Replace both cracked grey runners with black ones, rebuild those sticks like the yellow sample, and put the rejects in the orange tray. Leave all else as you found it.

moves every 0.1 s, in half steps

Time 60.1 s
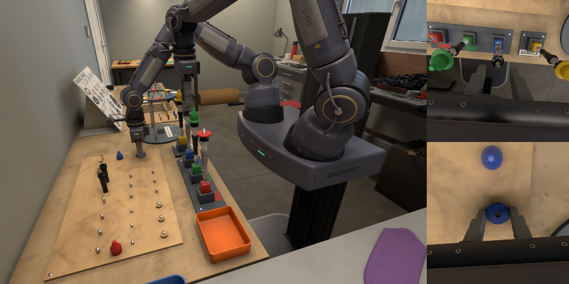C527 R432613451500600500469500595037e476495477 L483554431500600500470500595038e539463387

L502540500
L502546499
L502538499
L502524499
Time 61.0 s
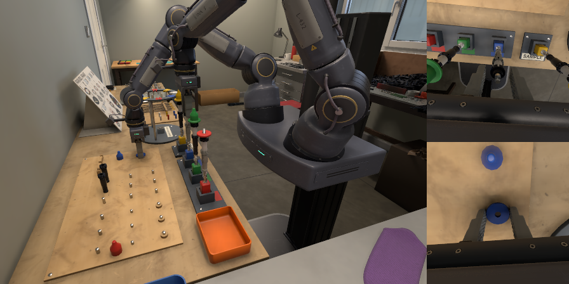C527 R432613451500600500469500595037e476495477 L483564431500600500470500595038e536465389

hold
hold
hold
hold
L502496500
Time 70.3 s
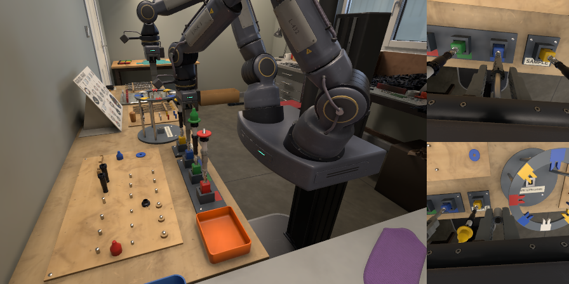C527 R448546476500600500469500595013e519460498 L482575431500600500469501595034e530469391

hold
hold
hold
L502490499
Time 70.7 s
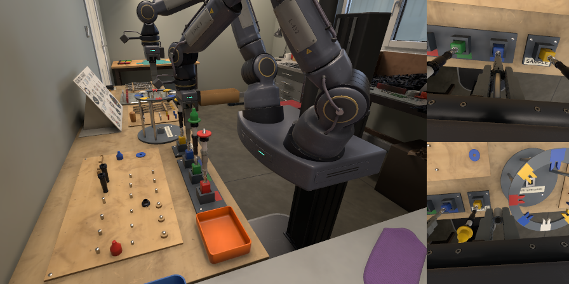C527 R448546476500600500469500595013e519460498 L482575431501600500469501595021e530469391

L502472499501500502495
L502448499
L502426499500500500500
L502410499
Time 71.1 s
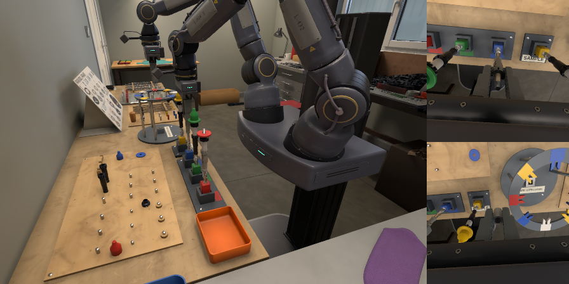C527 R448546476500600500469501595013e519460498 L482567431499600500469500595021e535466389

L504404499
L504404499
L502402499
L506408485501500496500
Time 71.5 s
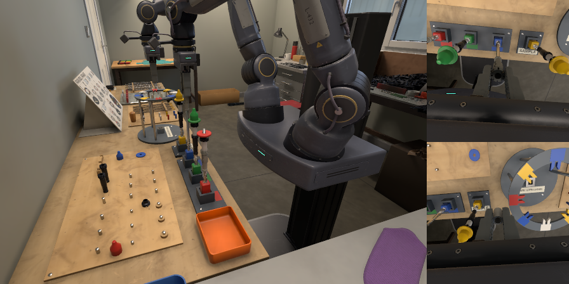C527 R448546476500600500469501595013e519460498 L483547431500600500469500595021e542461385

L514418458503500488500
L521438429505500481500
L524460411507500479500
L527476399507500479500
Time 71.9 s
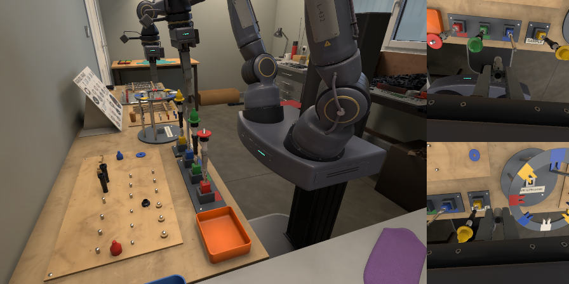C527 R448546476500600499469501595013e519460498 L486531419511599504470500595021e546460377

L530488396505500481500
L529498400505500481500
L529510398505500479500
L526524401505500479500
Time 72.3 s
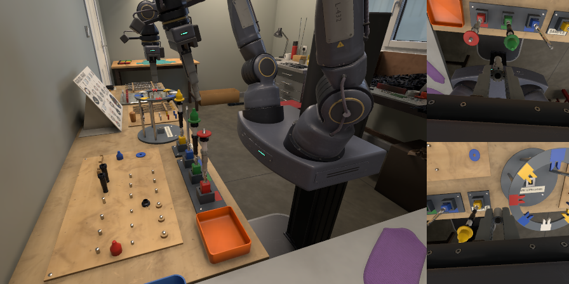C527 R448546476500600499469501595013e519460498 L491530399524597508469500595021e550459367

L527536406505500481500
L526550412507500481500
L524562419507500481500
L521572429505500481500
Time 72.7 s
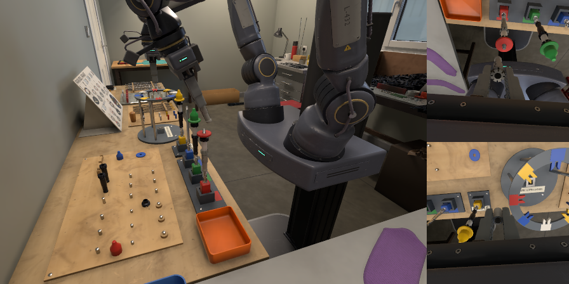C527 R448546476500600500469500595013e519460498 L497541378539591513469499595021e547462360

L520580435505500481500
L519582441505500481500
L519584441505500481500
L518582443507500481500
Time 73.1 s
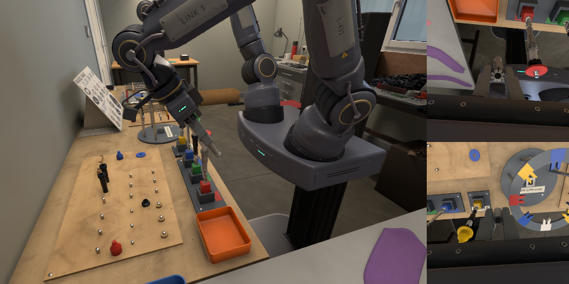C527 R448546476500600500469500595013e519460498 L500558365552584517469500595021e538470355

L518582443507500481500
L518582445504500483500
L516584442504500483500
L518584445507500481500
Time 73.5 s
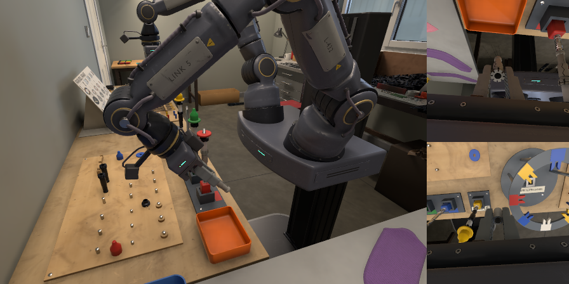C527 R448546476500600500469500595013e519460498 L504576353564574520469500595021e526482348

L517580447507500481500
L515572456504502484500
L509558471502502490500
L506538485501500494500
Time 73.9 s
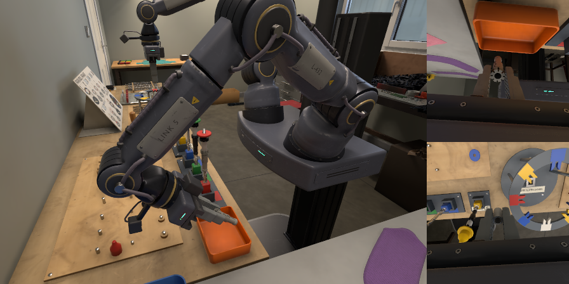C527 R448546476500600500469500595013e519460498 L506591344572566523470500595021e518498343

L503514495
hold
L502498500
hold
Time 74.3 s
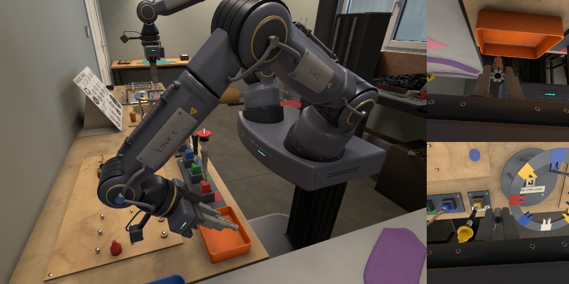C527 R448546476500600500469500595013e519460498 L507594342573565523469500595021e517500342

hold
hold
L501498502
hold
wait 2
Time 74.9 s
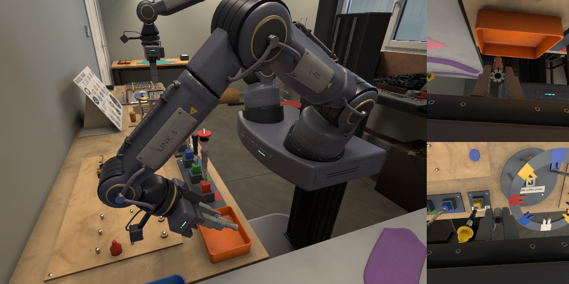C527 R448546476500600500469500595013e519460498 L507594343573565523469500595021e517499342

L500512500
L500526500
L500538500
L502542500
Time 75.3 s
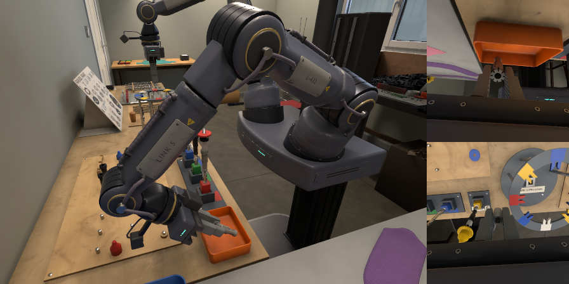C527 R448546476500600500469500595013e519460498 L506600343573564523469500595021e515503342

L502536500
L502524500500500500510
L502512500
hold
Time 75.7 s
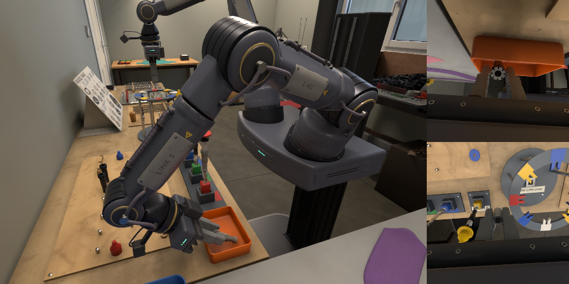C527 R448546476500600500469500595013e519460498 L506605343573564523469500595030e514507342

hold
L502496500
L502492500
L498482501500500502504
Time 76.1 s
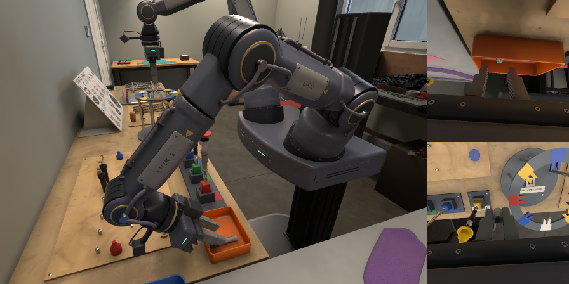C527 R448546476500600500469500595013e519460498 L506604343573564523469500595035e514507342

L483464512496500509500
L465450526493500519500
L442454543491500527500
L422466557490500531500
